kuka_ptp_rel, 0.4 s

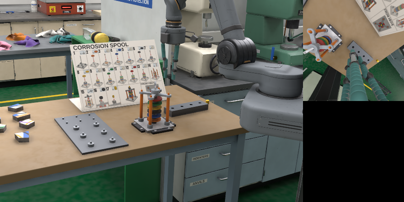R joints 7 26 22 105 -16 62 -100, 507 -211 975, 0 1 -100, 76 -65 0, 27. Torso joints 754. Camera -2 1298 1401, 34 -88 -32, -93 -37 3

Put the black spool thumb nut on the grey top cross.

PTP_REL {A1 -1.22, A2 -5.57, A3 -5.68, A4 -0.70, A5 -2.53, A6 7.69, A7 -11.75}
GRIP(19.8)
